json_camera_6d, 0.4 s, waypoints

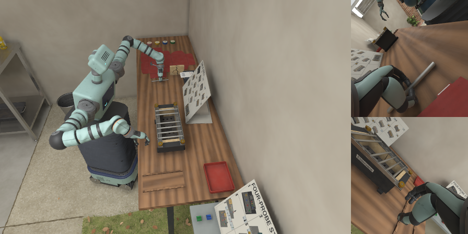R -188 147 1221, 0 70 72, 100 -5 5, 33, tips 13 17 105, 20 62 105, 5 62 106. L -134 -315 1940, 0 70 71, -16 -71 69, 0, tips 15 -29 90, 16 -47 91, 6 -36 57. Base. Camera 2026, 0 -70 -72
{"right": {"position": [-0.188, 0.147, 1.221], "rotation": [-0.068, -0.714, 0.696, 0.998, -0.048, 0.049], "gripper": 0.033, "thumb": [0.013, 0.017, 0.105], "index": [0.020, 0.062, 0.105], "middle": [0.005, 0.062, 0.106]}, "left": {"position": [-0.134, -0.315, 1.940], "rotation": [-0.987, 0.113, -0.114, -0.161, -0.706, 0.690], "gripper": 0.000, "thumb": [0.015, -0.029, 0.090], "index": [0.016, -0.047, 0.091], "middle": [0.006, -0.036, 0.057]}, "base": [0.000, 0.000, 0.000]}

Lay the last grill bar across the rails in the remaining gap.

{"right": {"position": [-0.188, 0.146, 1.221], "rotation": [-0.068, -0.714, 0.696, 0.998, -0.048, 0.049], "gripper": 0.032, "thumb": [0.013, 0.017, 0.104], "index": [0.020, 0.062, 0.105], "middle": [0.005, 0.061, 0.105]}, "left": {"position": [-0.128, -0.322, 1.882], "rotation": [-0.987, 0.119, -0.106, -0.159, -0.712, 0.684], "gripper": 0.000, "thumb": [0.015, -0.035, 0.087], "index": [0.017, -0.041, 0.088], "middle": [0.006, -0.037, 0.054]}, "base": [0.000, 0.000, 0.000]}
